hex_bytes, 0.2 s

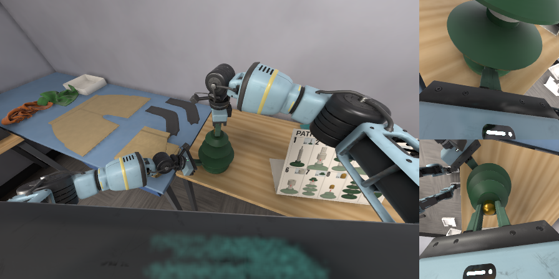R 31 398 403, -1 100 1, -4 -1 100, 28. L -32 602 376, 75 56 35, 42 0 -91, 0. Base. Head 3 49. Camera 1432, 0 75 66, 100 0 0

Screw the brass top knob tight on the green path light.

8008008007FD7FA9E4C6D800800800800800800FFF800800800800800
